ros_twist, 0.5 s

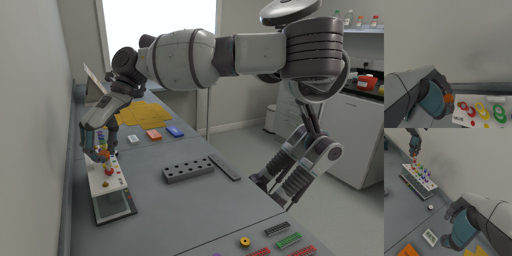R 799 -102 246, 0 0 -100, 82 57 0, 42, tips 21 27 153, 33 89 155, 9 89 155. L 855 425 222, 0 1 -100, -64 -77 -1, 20, tips 22 -37 153, 34 -79 154, 8 -77 154. Base. Camera 703 1021 544, -15 -90 -40, -99 16 1

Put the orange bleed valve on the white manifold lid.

right_twist: {linear: {x: 0.000, y: 0.000, z: 0.000}, angular: {x: 0.00, y: 0.00, z: 0.00}}
right_gripper: {position: 0.042}
right_thumb: {thumb_x: 0.000, thumb_y: 0.000, thumb_z: 0.000}
right_index: {index_x: 0.000, index_y: 0.000, index_z: 0.000}
right_middle: {middle_x: 0.000, middle_y: 0.000, middle_z: 0.000}
left_twist: {linear: {x: 0.012, y: 0.015, z: -0.095}, angular: {x: -0.01, y: 0.00, z: 0.01}}
left_gripper: {position: 0.006}
left_thumb: {thumb_x: 0.000, thumb_y: 0.000, thumb_z: 0.000}
left_index: {index_x: 0.000, index_y: 0.000, index_z: 0.000}
left_middle: {middle_x: 0.000, middle_y: 0.000, middle_z: 0.000}
cmd_vel: {linear: {x: 0.000, y: 0.000}, angular: {z: 0.000}}
